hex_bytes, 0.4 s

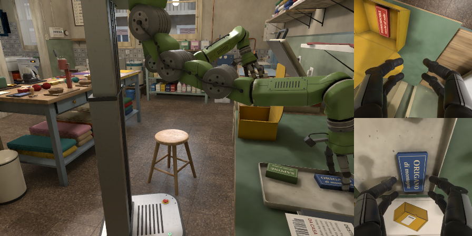R 472 363 538, 26 96 -6, 23 0 97, 68, tips 18 -42 147, 18 42 146, -18 41 146, -18 -42 147. L 414 201 1175, 33 89 -30, 3 31 95, 40, tips 19 28 147, 18 -28 147, -18 -28 147, -18 28 147. Base. Camera 1218, 0 33 94, 100 0 0

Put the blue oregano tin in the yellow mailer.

81B7FC860800801807763800800800800800800800800800800800800800800800800800800AF9800800800800800800800800800800800800800800800
